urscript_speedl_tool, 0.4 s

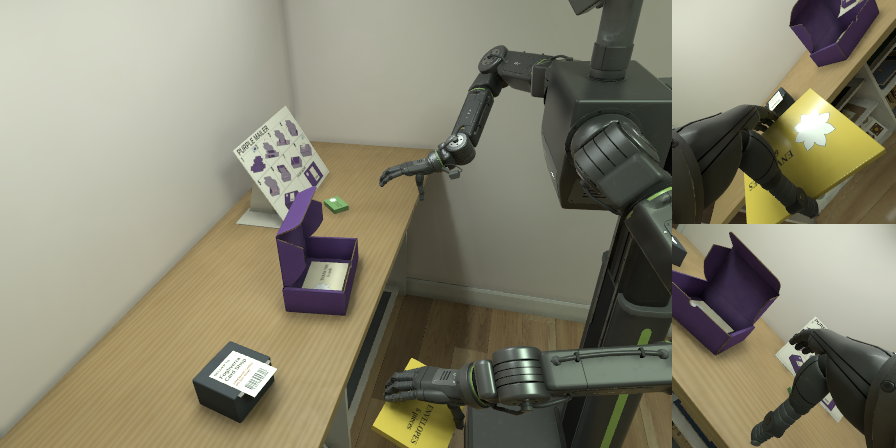R 142 668 1229, -42 91 2, -91 -42 3, 81, tips 13 -23 96, 17 101 96, 3 102 98, -11 102 95, -24 99 77. L 99 690 524, -24 97 7, 83 24 -50, 81, tips 14 22 97, 18 -100 98, 4 -100 100, -10 -99 97, -24 -92 83. Base. Camera 1629, -4 53 85, 100 7 0

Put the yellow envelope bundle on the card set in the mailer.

speedl(in_tool([0.000, 0.001, 0.001, 0.00, 0.00, 0.00]), a=5) # right
rq_move(0) # right
set_thumb([0.000, 0.000, 0.000]) # right
set_index([0.000, 0.000, 0.000]) # right
set_middle([0.000, 0.000, 0.000]) # right
set_ring([0.000, 0.000, 0.000]) # right
set_little([0.000, 0.000, 0.000]) # right
speedl(in_tool([-0.001, -0.001, 0.001, 0.00, 0.00, 0.00]), a=5) # left
rq_move(0) # left
set_thumb([-0.004, 0.000, 0.002]) # left
set_index([0.003, 0.001, 0.000]) # left
set_middle([0.000, 0.000, 0.000]) # left
set_ring([0.000, 0.000, 0.000]) # left
set_little([0.000, 0.000, 0.000]) # left
set_base([0.053, -0.175, 0.428])
